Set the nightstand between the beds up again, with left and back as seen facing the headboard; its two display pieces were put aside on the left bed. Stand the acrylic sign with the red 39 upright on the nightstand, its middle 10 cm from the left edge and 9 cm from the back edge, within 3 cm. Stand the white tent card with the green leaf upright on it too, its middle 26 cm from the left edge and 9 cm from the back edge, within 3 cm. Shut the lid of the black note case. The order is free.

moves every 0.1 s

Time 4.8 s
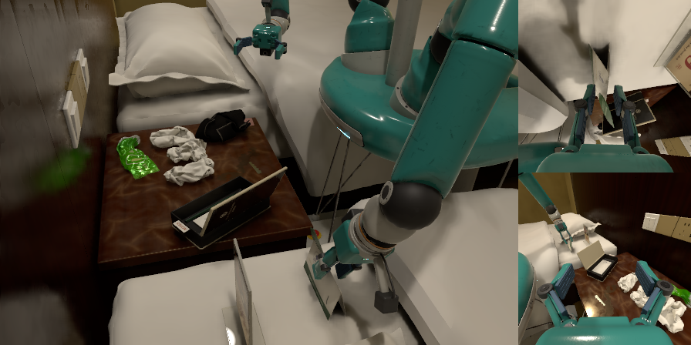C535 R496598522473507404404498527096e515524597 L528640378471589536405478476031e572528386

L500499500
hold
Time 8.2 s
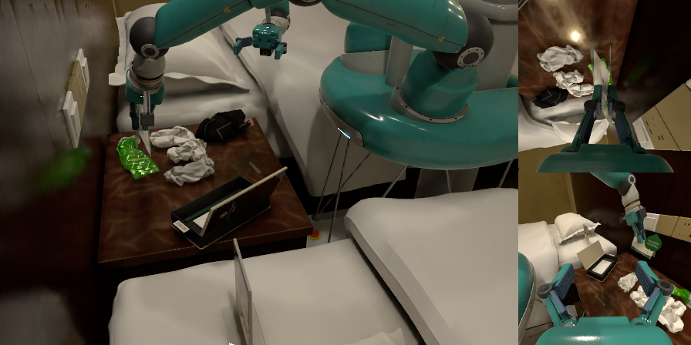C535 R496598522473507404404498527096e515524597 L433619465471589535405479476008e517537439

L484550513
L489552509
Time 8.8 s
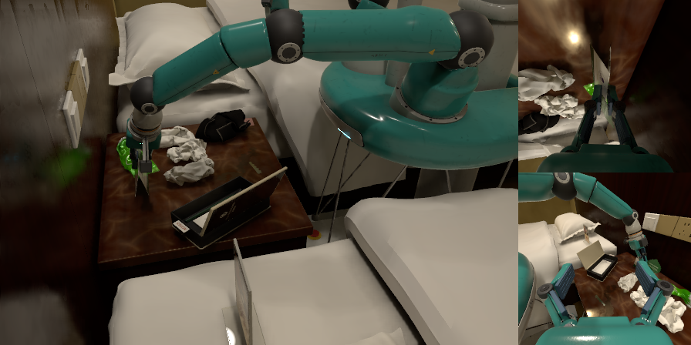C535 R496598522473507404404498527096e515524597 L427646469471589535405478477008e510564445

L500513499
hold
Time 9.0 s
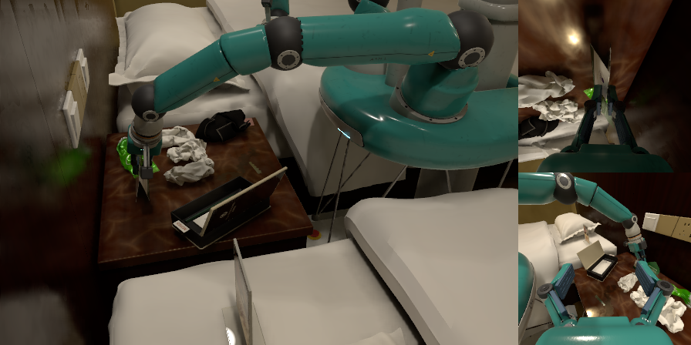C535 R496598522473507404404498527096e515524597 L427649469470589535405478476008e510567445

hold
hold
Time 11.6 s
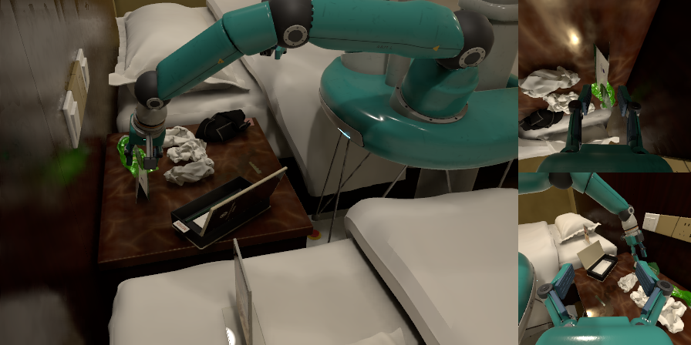C535 R496598522473507404404498527096e515524597 L432639464470589535406477476049e512555440

L523461470495499500500
L527468462490498501500
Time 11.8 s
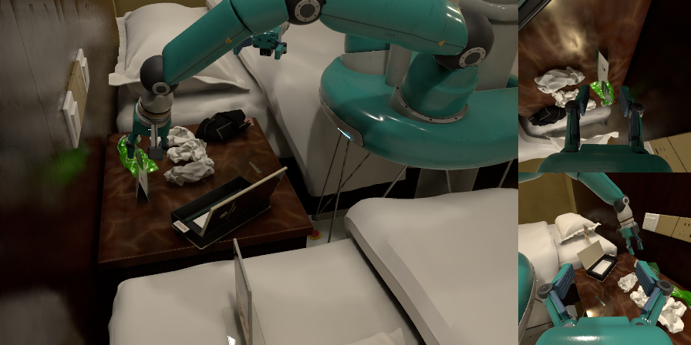C535 R496598522473507404404498527096e515524597 L435632459469589532406476476050e516544436

L529475457486497502500
L529479455485497502500
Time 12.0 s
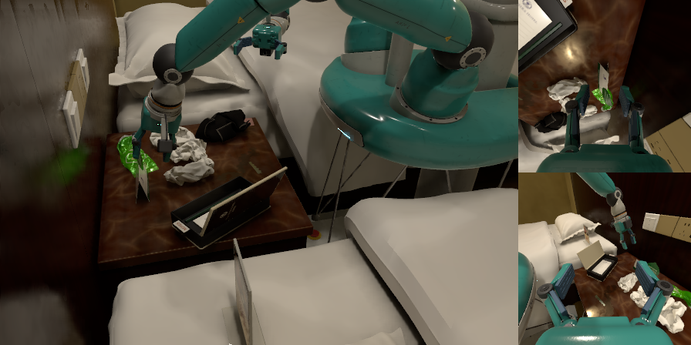C535 R496598522473507404404498527096e515524597 L443626447466592520407471477050e521534431

L529481455485497501500
L529481453485497501500
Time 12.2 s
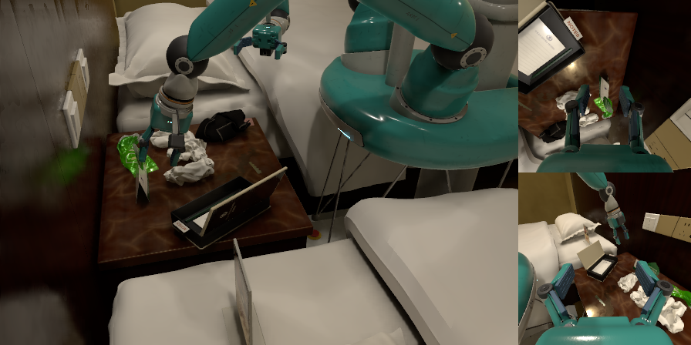C535 R496598522473507404404498527096e515524597 L449622437464593509408467478050e526527428

L529482453484497502500
L530483453484497501500
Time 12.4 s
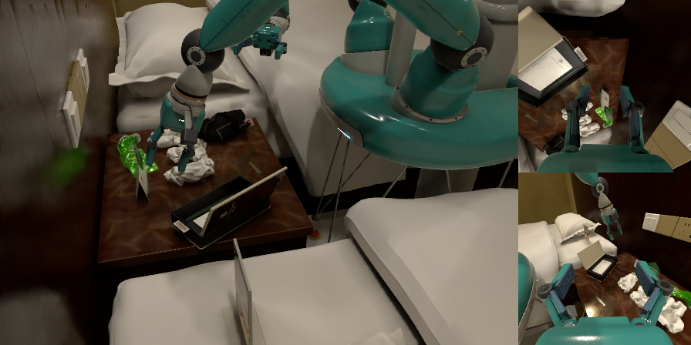C535 R496598522473507404404498527096e515524597 L455619427463593498409463481050e532521425

L530484453486497498500
L530484453487496494500
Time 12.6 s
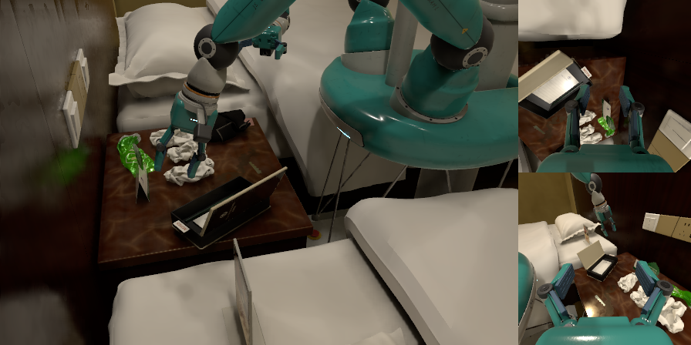C535 R496598522473507404404498527096e515524597 L461615417464593489409463482050e537517422

L531486452487496490500
L531487453488496487500
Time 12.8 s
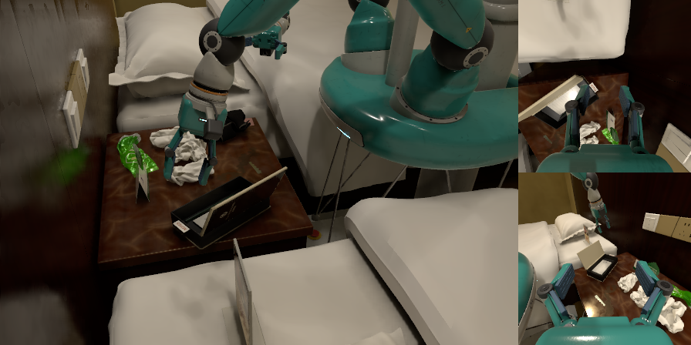C535 R496598522473507404404498527096e515524597 L468613407472594479407468483050e540514420

L532487452489496486500
L532488452489496486500
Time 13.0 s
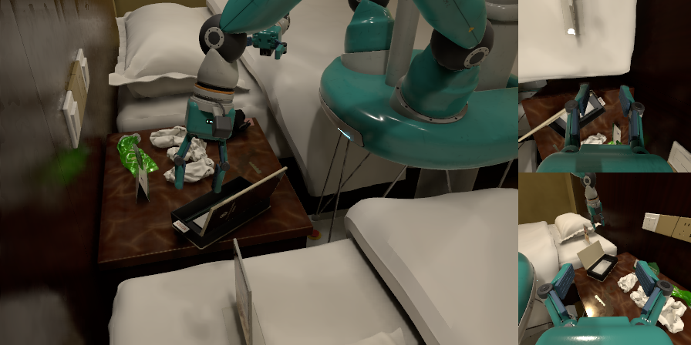C535 R496598522473507404404498527096e515524597 L474610397482594472404476482050e543513418

L532488451489496486500
L531489452490496485500
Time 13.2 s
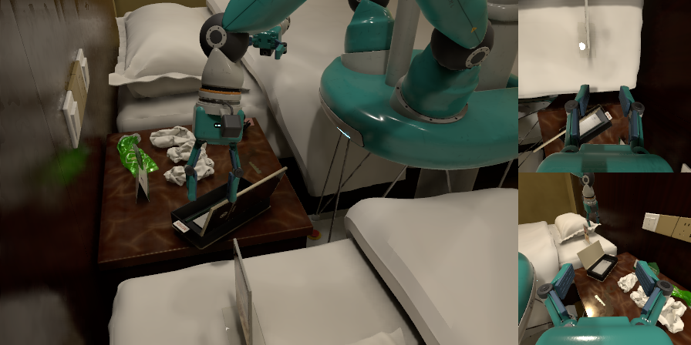C535 R496598522473507404404498527096e515524597 L481608387492593464403485481050e545513416

L527493454490496486500
L523499457490496487500
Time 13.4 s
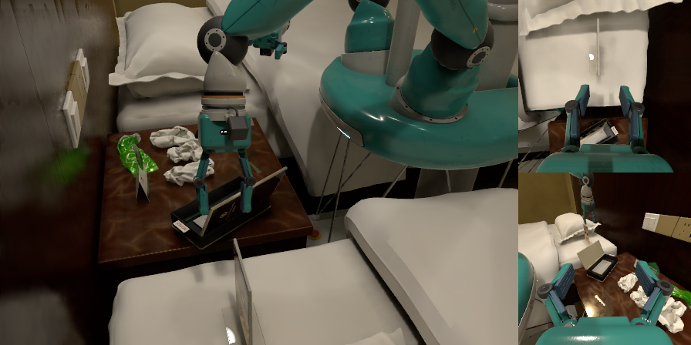C535 R496598522473507404404498527096e515524597 L486607378502591458402493479050e545515414

L517503464492497489500
L511505472494498492500
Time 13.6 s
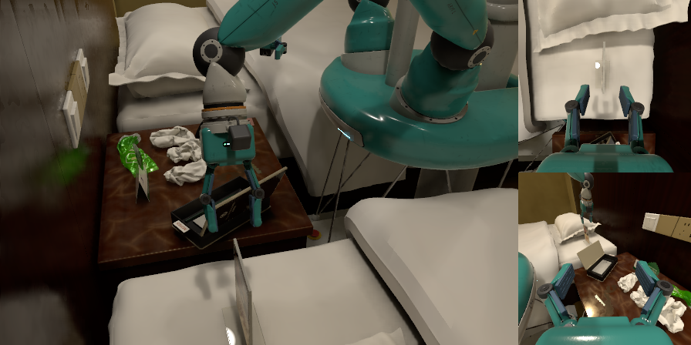C535 R496598522473507404404498527096e515524597 L489608370509588454403499478050e544517412

L506504484496499496500
hold
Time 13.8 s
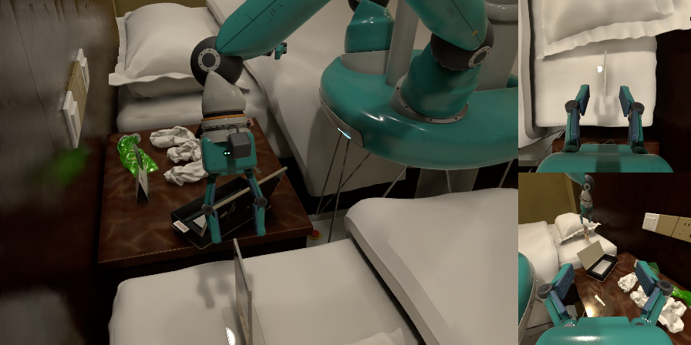C535 R496598522473507404404498527096e515524597 L490609368511587452403500477050e543520410

hold
hold
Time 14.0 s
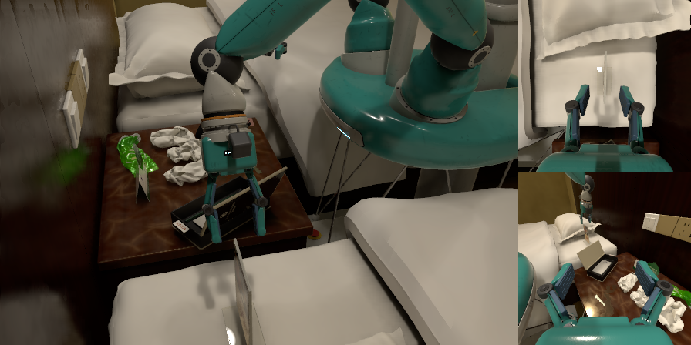C535 R496598522473507404404498527096e515524597 L490609368511587451403500477050e543520410

L501508495500500500494
L502518489500500500486
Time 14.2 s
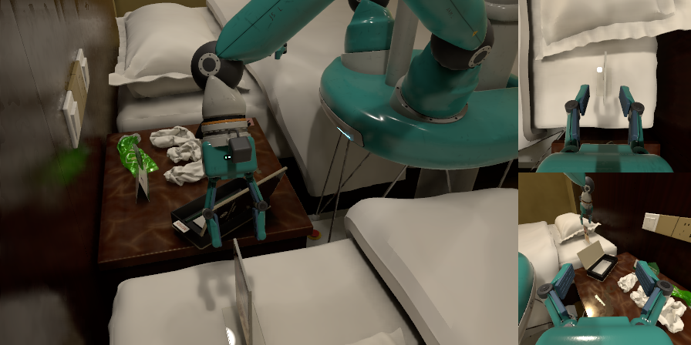C535 R496598522473507404404498527096e515524597 L490612366512587451403500477050e542520410

L503524486
L503524486499500500484
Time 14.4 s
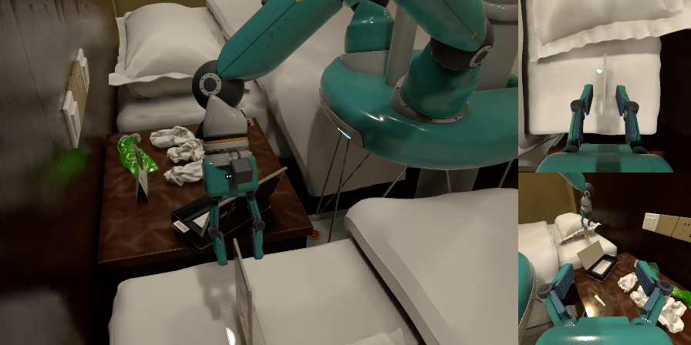C535 R496598522473507404404498527096e515524597 L491616364512587451403500477039e541524408

L503520488
L503516491500500500500
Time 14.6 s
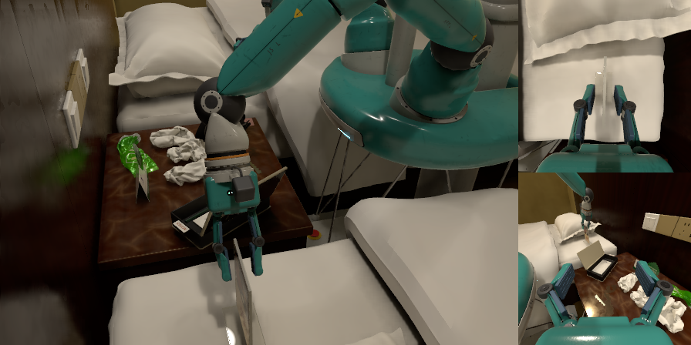C535 R496598522473507404404498527096e515524597 L491622361512586451403500477032e540527406

L502508495
hold
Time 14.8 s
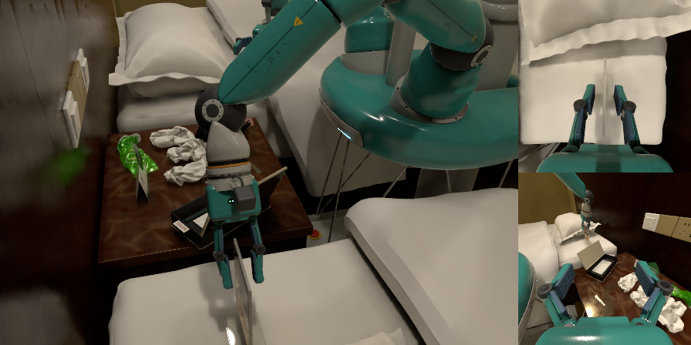C535 R496598522473507404404498527096e515524597 L492623360512586451403501477032e539529405

hold
L500498500500500500468
L500499500
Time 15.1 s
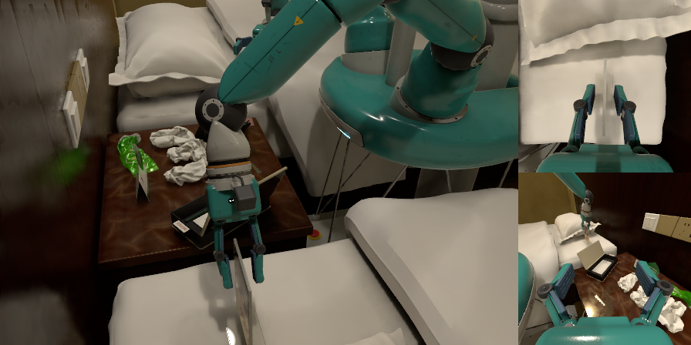C535 R496598522473507404404498527096e515524597 L492623360512586451403500477032e539529405

hold
hold
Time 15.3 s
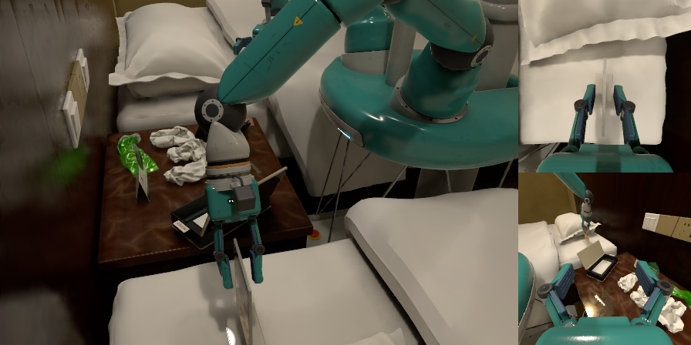C535 R496598522473507404404498527096e515524597 L492623360512586451403501477031e539529405

hold
hold
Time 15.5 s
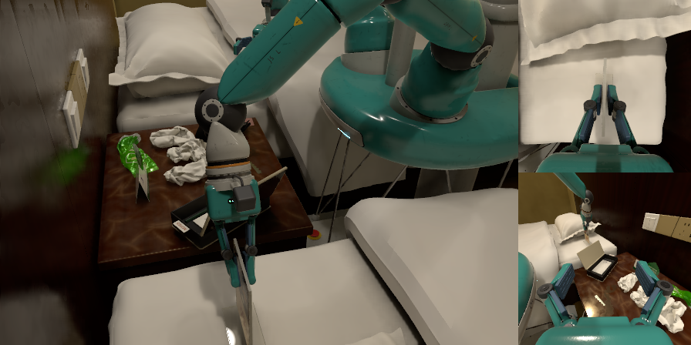C535 R496598522473507404404498527096e515524597 L492623360512586451403501477004e539529405

hold
hold
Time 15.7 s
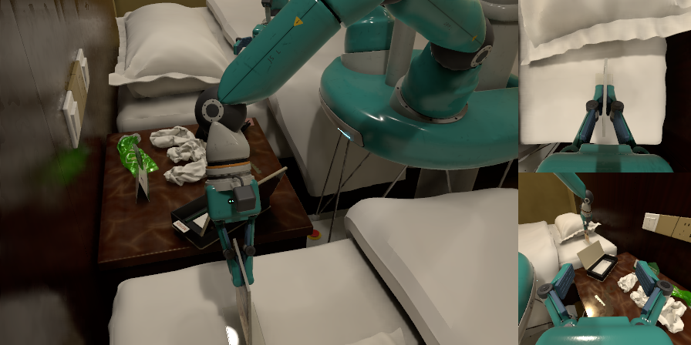C535 R496598522473507404404498527096e515524597 L492623360512586451403500477004e539529405

hold
hold
L500485501
